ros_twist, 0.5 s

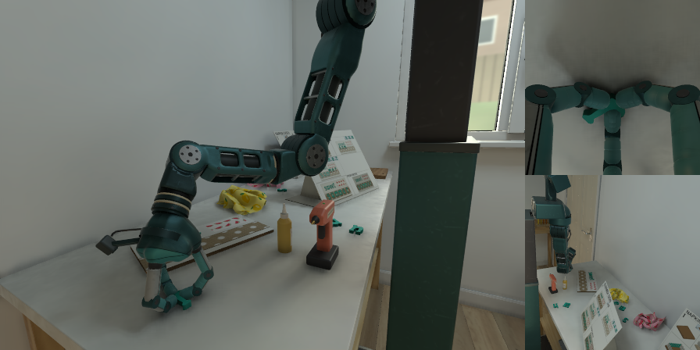R 214 411 -2, 0 0 -100, 39 -92 0, 9, tips 0 -12 136, 11 7 136, -11 7 136. Base. Camera -142 619 287, 60 -78 -19, -80 -61 -3

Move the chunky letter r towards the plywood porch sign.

twist: {linear: {x: 0.000, y: 0.000, z: 0.004}, angular: {x: 0.00, y: 0.00, z: 0.00}}
gripper: {position: 0.010}
thumb: {thumb_x: 0.000, thumb_y: -0.007, thumb_z: 0.004}
index: {index_x: 0.011, index_y: 0.006, index_z: 0.006}
middle: {middle_x: -0.014, middle_y: 0.006, middle_z: 0.008}
cmd_vel: {linear: {x: 0.000, y: 0.000}, angular: {z: 0.000}}
